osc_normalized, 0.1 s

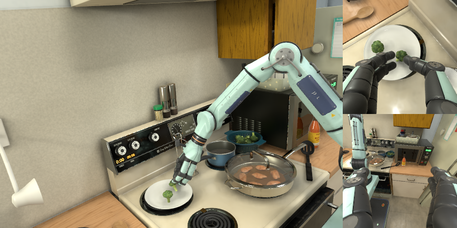R 459 -92 459, -7 94 -35, 100 7 -1, 152, tips 0 -92 177, 15 90 178, -15 90 178. L -278 762 79, -47 28 -84, 51 86 0, 18, tips 0 20 175, 15 -21 177, -15 -20 177. Camera -840 7 688, 57 76 -33, 77 -62 -10

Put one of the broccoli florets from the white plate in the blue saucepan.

[0.000, 0.000, 0.000, 0.000, 0.000, 0.000, -1.00, 0.000, 0.000, 0.000, 0.000, 0.000, 0.000, 0.000, 0.000, 0.000, 0.024, 0.003, 0.113, 0.016, 0.024, -0.001, 0.78, 0.000, -0.006, 0.001, 0.000, 0.000, 0.000, 0.000, 0.008, -0.003]
